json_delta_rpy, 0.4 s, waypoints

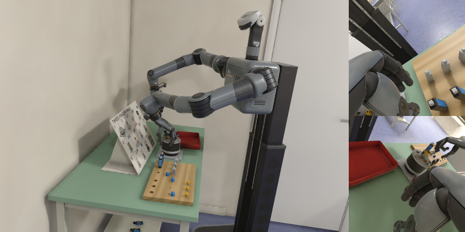R 428 -478 170, -1 0 -100, -18 98 0, 36, tips 17 20 123, 26 73 125, 6 73 124, -13 40 66. L 448 -16 127, 0 0 -100, 98 -20 0, 31, tips 17 -23 124, 26 -71 125, 6 -70 125, -13 -41 67. Base. Camera 692 1313 679, -20 -94 -29, -98 18 8

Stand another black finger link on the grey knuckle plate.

{"right": {"position": {"x": -0.1, "y": 0.0, "z": 0.0}, "thumb": {"thumb_x": 0.1, "thumb_y": 0.1, "thumb_z": 0.0}, "index": {"index_x": -0.1, "index_y": 0.0, "index_z": 0.0}, "middle": {"middle_x": 0.0, "middle_y": -0.1, "middle_z": 0.0}, "ring": {"ring_x": -0.2, "ring_y": 0.1, "ring_z": -0.3}}, "left": {"position": {"x": 14.7, "y": 19.1, "z": -29.5}, "rotation": {"roll": 0.0, "pitch": -0.2, "yaw": -4.9}, "thumb": {"thumb_x": 0.1, "thumb_y": 0.1, "thumb_z": 0.0}, "index": {"index_x": -0.2, "index_y": -0.1, "index_z": 0.0}, "middle": {"middle_x": 0.0, "middle_y": 0.3, "middle_z": 0.0}, "ring": {"ring_x": -0.2, "ring_y": 0.0, "ring_z": 0.1}}, "base": {"forward": 0.1, "left": 0.0, "turn_left": 0.0}}
